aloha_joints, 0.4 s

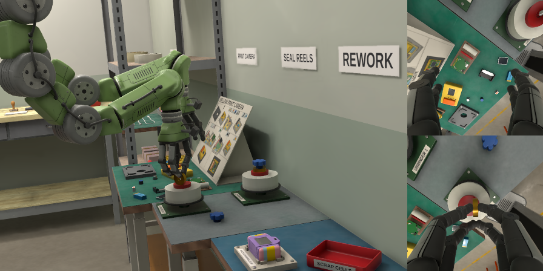R joints -12 -3 31 80 127 139 -67, 478 -114 118, 0 0 -100, -90 -44 0, 5, tips 18 -9 146, 18 12 146, -18 7 146, -18 -4 146. L joints -15 37 2 68 130 136 160, 602 59 166, 0 -1 -100, -96 -27 0, 126, tips 18 74 147, 18 -74 147, -18 -74 147, -18 74 147. Torso joints 843. Base. Camera -178 -1411 485, 50 85 -18, 85 -51 -8
[-0.257, 0.638, 0.040, 1.185, 2.264, 2.366, 2.786, 1.00, 0.018, 0.074, 0.147, 0.018, -0.074, 0.147, -0.018, -0.074, 0.147, -0.018, 0.074, 0.147, -0.209, -0.046, 0.535, 1.399, 2.218, 2.419, -1.167, 0.04, 0.018, -0.009, 0.146, 0.018, 0.012, 0.146, -0.018, 0.007, 0.146, -0.018, -0.004, 0.146, 0.843, 0.000, 0.000, 0.000]

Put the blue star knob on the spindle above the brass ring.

[-0.257, 0.638, 0.041, 1.186, 2.264, 2.366, 2.786, 1.00, 0.018, 0.074, 0.147, 0.018, -0.074, 0.147, -0.018, -0.074, 0.147, -0.018, 0.074, 0.147, -0.209, -0.060, 0.572, 1.401, 2.183, 2.466, -1.202, 0.00, 0.018, -0.001, 0.142, 0.018, -0.004, 0.139, -0.018, -0.006, 0.140, -0.018, 0.012, 0.138, 0.843, 0.000, 0.000, 0.000]
